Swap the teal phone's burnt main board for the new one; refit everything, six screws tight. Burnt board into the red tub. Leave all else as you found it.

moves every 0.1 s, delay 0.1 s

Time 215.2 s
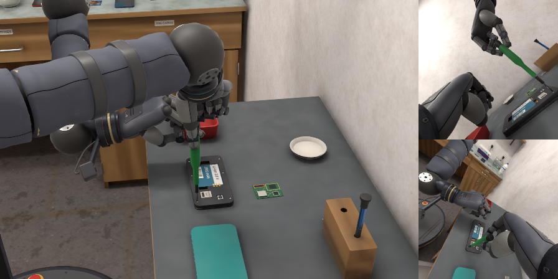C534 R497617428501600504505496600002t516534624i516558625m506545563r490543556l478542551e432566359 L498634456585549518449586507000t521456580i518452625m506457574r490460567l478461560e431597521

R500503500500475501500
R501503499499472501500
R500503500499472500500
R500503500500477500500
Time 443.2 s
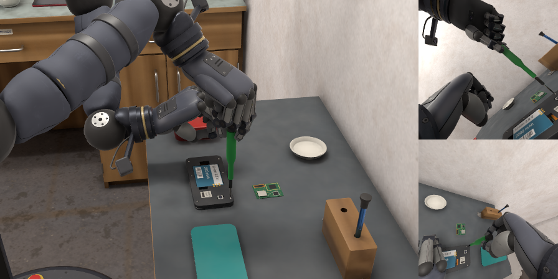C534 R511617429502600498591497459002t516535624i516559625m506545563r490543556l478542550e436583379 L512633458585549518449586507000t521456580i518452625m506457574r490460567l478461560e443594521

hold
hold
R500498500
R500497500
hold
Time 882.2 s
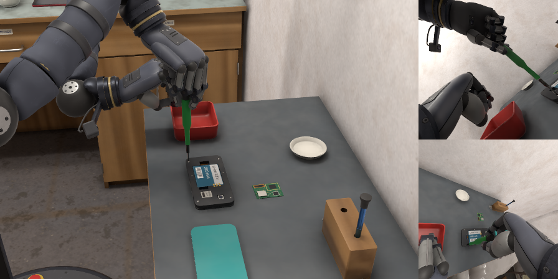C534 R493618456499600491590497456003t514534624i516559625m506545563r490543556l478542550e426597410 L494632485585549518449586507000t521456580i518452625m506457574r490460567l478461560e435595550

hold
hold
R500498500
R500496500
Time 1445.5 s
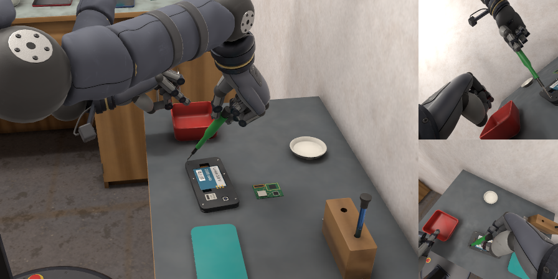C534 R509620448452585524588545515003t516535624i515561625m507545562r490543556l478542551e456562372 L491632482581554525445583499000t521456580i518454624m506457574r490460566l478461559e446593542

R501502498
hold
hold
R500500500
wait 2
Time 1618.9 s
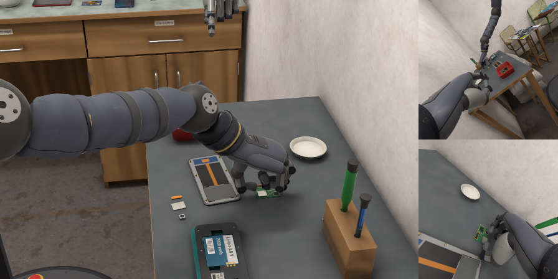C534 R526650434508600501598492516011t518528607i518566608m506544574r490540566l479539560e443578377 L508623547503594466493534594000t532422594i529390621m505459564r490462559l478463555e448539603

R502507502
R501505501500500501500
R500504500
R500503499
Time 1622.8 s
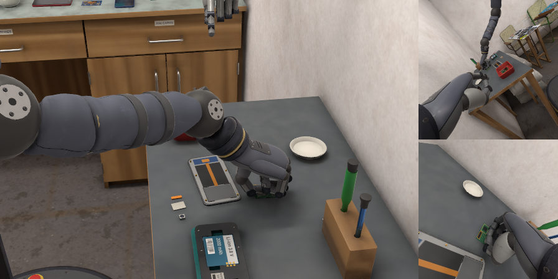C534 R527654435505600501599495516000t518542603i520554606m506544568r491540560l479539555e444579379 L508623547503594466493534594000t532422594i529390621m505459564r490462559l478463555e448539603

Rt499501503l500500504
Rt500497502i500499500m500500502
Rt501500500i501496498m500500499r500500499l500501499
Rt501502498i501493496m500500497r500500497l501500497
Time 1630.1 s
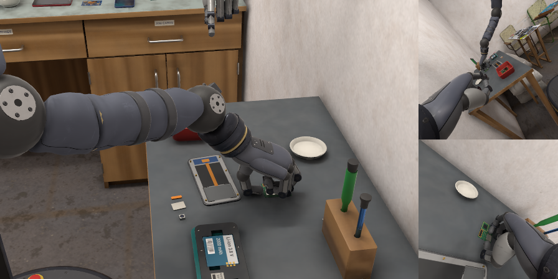C534 R529653435506600501600494504008t517530606i518564608m507543574r490541566l479539559e444580383 L508623547503594466493534594000t532422594i529390621m505459564r490462559l478463555e448539603

Rt500499500i500499500
Rt501502498i501497498m500500499r500500499
Rt501505497i501494497m500500497r500500497l500500497
Rt501507496i501493496l501500497
Ri501493497m500500497r500500497
Rt501508497i502492497m500500497r500500497l501501498
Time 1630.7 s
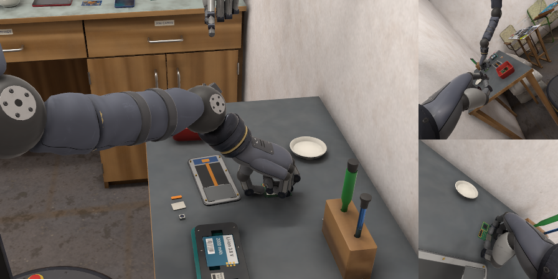C534 R529654435506600501600494504006t518532606i518562607m507543572r490541563l479539557e444580383 L508623547503594466493534594000t532422594i529390621m505459564r490462559l478463555e448539603

Rm500500497l501501498
Rm500500497r500500497l500500498
Rm500500497r500501497l500500498
hold
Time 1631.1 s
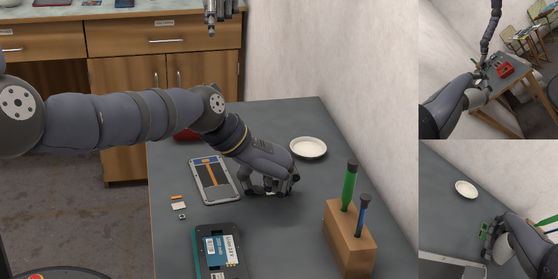C534 R529653435506600501600494504005t518532606i519561608m507543568r490541561l479540555e444580383 L508623547503594466493534594000t532422594i529390621m505459564r490462559l478463555e448539603

Ri500492496m500500497r500501497l500501498
hold
hold
Rm500501498r500501499l500501499
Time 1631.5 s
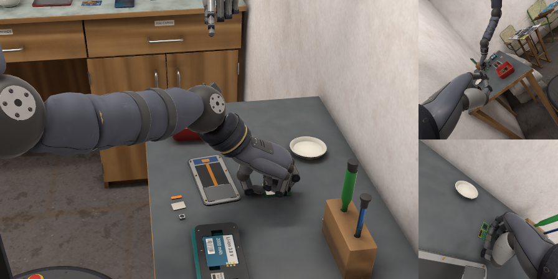C534 R529653435506600501600494504006t518532607i518561608m507543565r490542557l478541552e444580383 L508623547503594466493534594000t532422594i529390621m505459564r490462559l478463555e448539603

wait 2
R500500500
R500499500
R500497500
R500495500
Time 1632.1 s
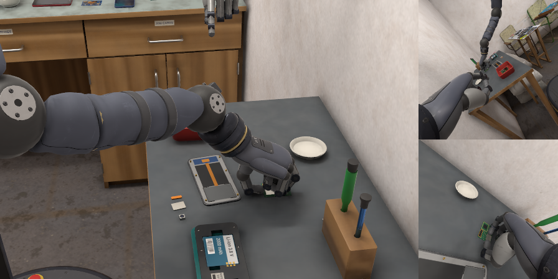C534 R529653435506600501600494504006t518532607i518561608m507544563r490542557l478542551e444580383 L508623547503594466493534594000t532422594i529390621m505459564r490462559l478463555e448539603

R500493499
R500493499
R500495500
hold
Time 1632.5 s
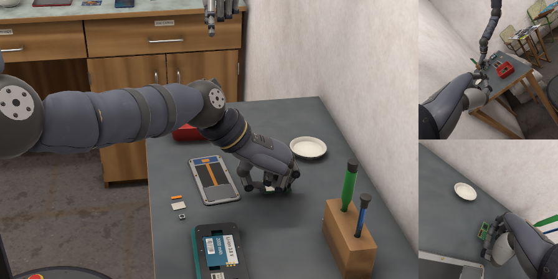C534 R529651435506600501600494504006t518532607i518561608m507544563r490542557l478542551e444580382 L508623547503594466493534594000t532422594i529390621m505459564r490462559l478463555e448539603

hold
hold
R497496499
R493493499500499500500
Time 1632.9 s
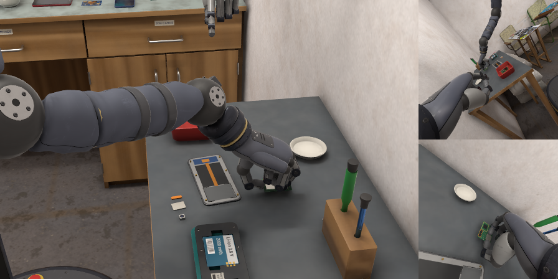C534 R529650435506600501600494504006t518532607i518561608m507544563r490542557l478542551e444580381 L508623547503594466493534594000t532422594i529390621m505459564r490462559l478463555e448539603

R486494498500497501500
R481498497500495501500
R478500496500495501500
R478500497501495501500
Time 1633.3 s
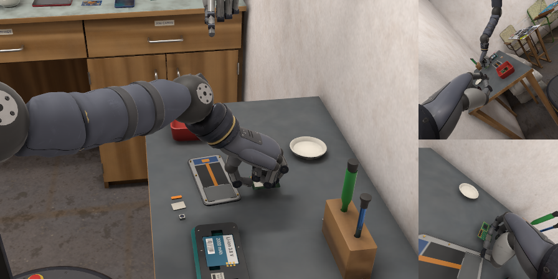C534 R522648434505600501599495509006t518532607i518561608m507544563r490542557l478542551e441579377 L508623547503594466493534594000t532422594i529390621m505459564r490462559l478463555e448539603

R478500497501495502500
R478500496501495502500
R478500496500495501500
R479500497500495501500
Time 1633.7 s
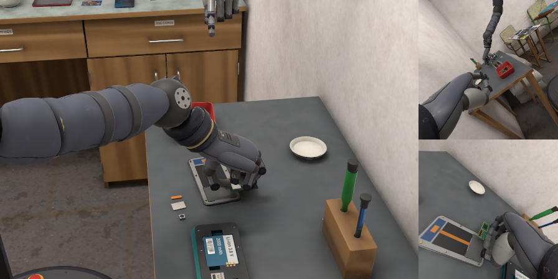C534 R512648433503600502598497517006t518532607i518561608m507544563r490542557l478542551e434577370 L508623547503594466493534594000t532422594i529390621m505459564r490462559l478463555e448539603

R480502497501496501500
R483504497501497501500
R490506498500498501500e498497495
R497507499500499501500
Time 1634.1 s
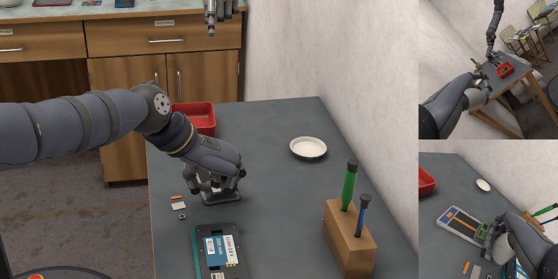C534 R504650432502600503597498522006t518532607i518561608m507544563r490542557l478542551e431576366 L507623547503594466493534594000t532422594i529390621m505459564r490462559l478463555e449539603

R501505500
R500502501
hold
hold
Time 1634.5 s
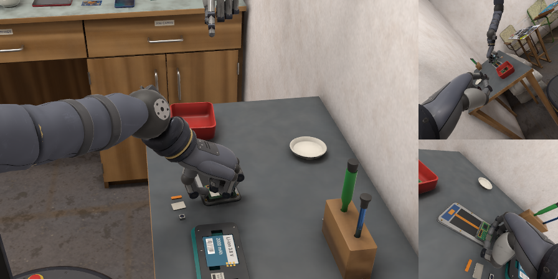C534 R505651432501600503597498522006t518532607i518561608m507544563r490542557l478542551e431576367 L508623547503594466493534594000t532422594i529390621m505459564r490462559l478463555e448539603

hold
R499501500
hold
R499501501
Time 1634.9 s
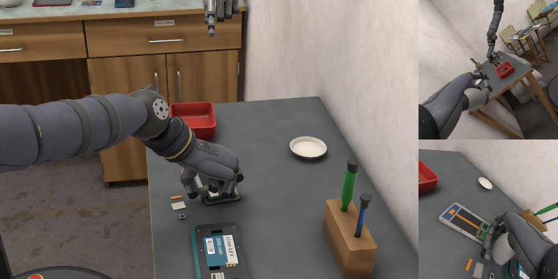C534 R504651432501600503597498522006t518532607i518561608m507544563r490542557l478542551e431576367 L508623547503594466493534594000t532422594i529390621m505459564r490462559l478463555e448539603

R499501501t499508496m500501500r499501499
hold
R500501500
Rt501505498i501496499
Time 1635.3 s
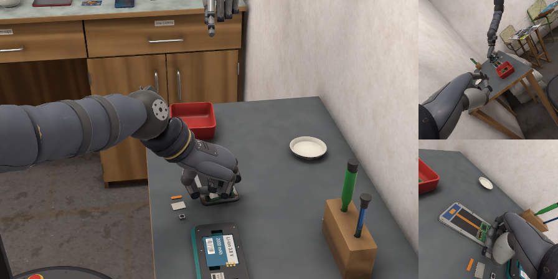C534 R504652432501600503597498522000t517538604i519555605m507545563r490543556l478542551e431576367 L508623547503594466493534594000t532422594i529390621m505459564r490462559l478463555e448539603

hold
Rt500498504i499499504m499498512r501497510l501497508
Rt500499503
Rt500494503i499506503m500499506r500498506l500499505
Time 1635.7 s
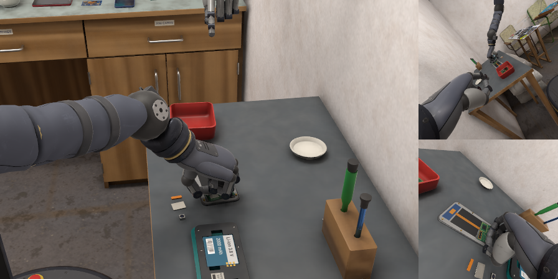C534 R504652432501600503597498522000t518539606i519553607m506543571r490540563l479539557e431576367 L508623547503594466493534594000t532422594i529390621m505459564r490462559l478463555e448539603

R500498499t500490501i498514501m500500502r500500502l500500502
R500497499i498516500m500501501r500500501l500500501
R500495500i499510500
R500495501i500502500
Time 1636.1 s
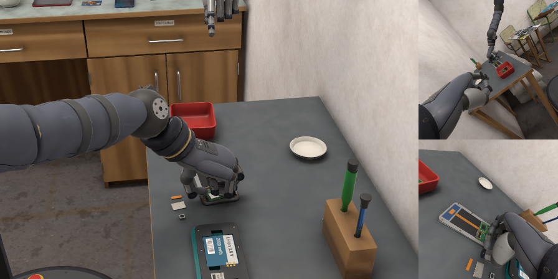C534 R504651432501600503597498522011t518529607i517568608m506543574r490540565l478539559e431576366 L508623547503594466493534594000t532422594i529390621m505459564r490462559l478463555e448539603

R500496500i500498500
R500498500
Ri500498500
hold
hold
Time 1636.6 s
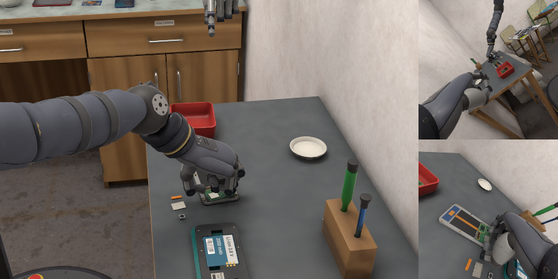C534 R504649432501600503597498522011t518529607i517565608m506544574r490540566l478539559e431575366 L508623547503594466493534594000t532422594i529390621m505459564r490462559l478463555e448539603

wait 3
R501501500500495498500t500501499i500499499
R501502501499491497500t500505498i501495498m500500499r500500499l501500499
R501502501499490497500t500502499i500498499m500500501r499500500l501500500
R502501501499490497500t500505498i501494498m500500498r500500498l500500498
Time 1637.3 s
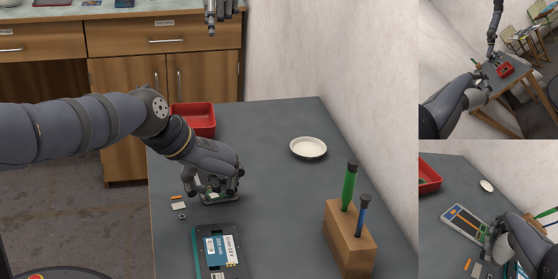C534 R505650433504600502595496530007t518531606i518563607m506544573r490540565l479539559e432574365 L508623547503594466493534594000t532422594i529390621m505459564r490462559l478463555e448539603

R501501500500493498500t500499501i500501501m500500501r500500501l500500501
hold
R499500500500500500500
hold
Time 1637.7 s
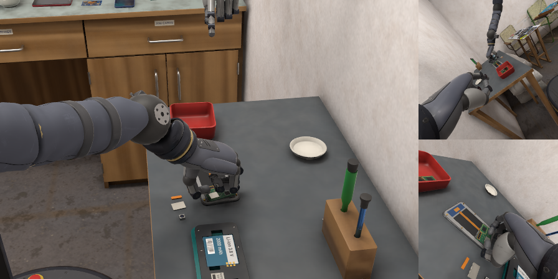C534 R505650433506600502592494538006t518532606i518562607m506543574r490540566l479539559e432573364 L508623547503594466493534594000t532422594i529390621m505459564r490462559l478463555e448539603

R500500500
hold
R500501500
R500503500
R500503500
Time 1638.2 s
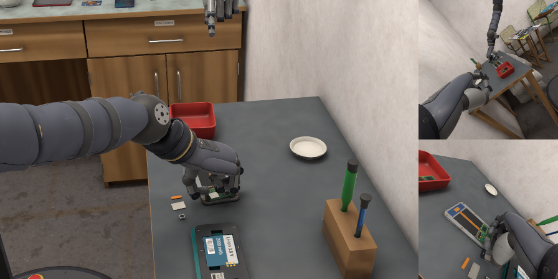C534 R505651433506600502592494538008t518531606i518563608m506543574r490540566l479539560e432573365 L508623547503594466493534594000t532422594i529390621m505459564r490462559l478463555e448539603

R500503500
R500503500
hold
R499501500
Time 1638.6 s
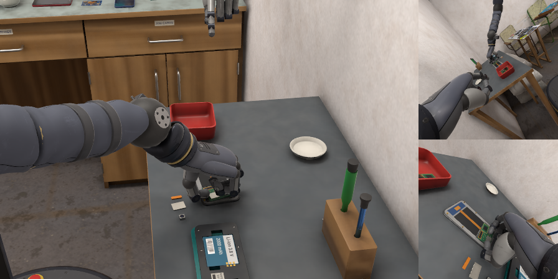C534 R505652433506600502592494538007t518531606i518563608m506543574r490540566l479539560e432574365 L508623547503594466493534594000t532422594i529390621m505459564r490462559l478463555e448539603

hold
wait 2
R500499500
R500498500t500499501
R501498501
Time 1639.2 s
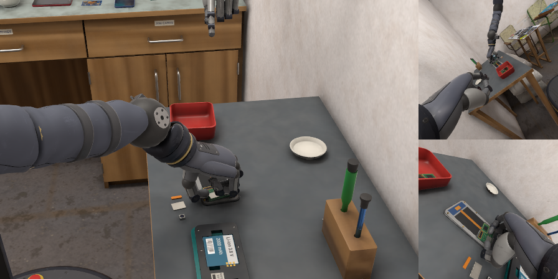C534 R505652433506600502592494538008t518531606i518563608m506543574r490540566l479539560e432574365 L508623547503594466493534594000t532422594i529390621m505459564r490462559l478463555e448539603

R502499501
R502501501
hold
R500501500t500500499
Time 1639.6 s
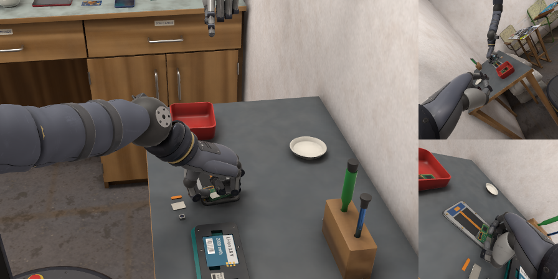C534 R506652433506600502592494538008t517530607i518563608m506543574r490540566l479539560e432574366 L508623547503594466493534594000t532422594i529390621m505459564r490462559l478463555e448539603

hold
R499501500
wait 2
Rt500500501
Rt500504500i500496500
Ri500495500
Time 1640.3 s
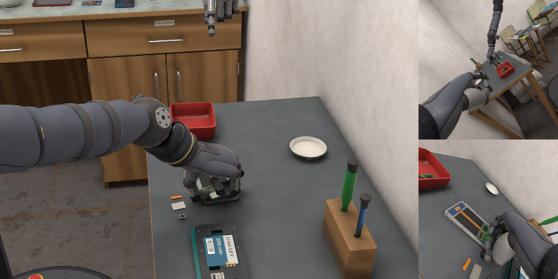C534 R505652433506600502592494538008t517530606i518563608m506543574r490540566l479539560e432574366 L508623547503594466493534594000t532422594i529390621m505459564r490462559l478463555e448539603

Rt500504500
Rt500503500i500495500
Rt500499500i500499499
Rt501502498i501496497m500500498r500500498l500500498
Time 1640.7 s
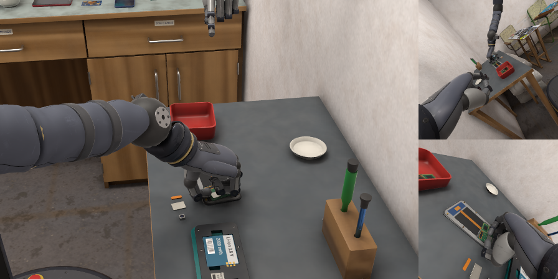C534 R505652433506600502592494538003t517533607i518559609m506543574r490540566l479539560e432574366 L508623547503594466493534594000t532422594i529390621m505459564r490462559l478463555e448539603

Rt501505497i501494496m500500497r500500497l501500497
Rt501507497i501493497m500500497
Rt500507497i501492497m500500497r500500497l501501497
Rm500500497r500500497
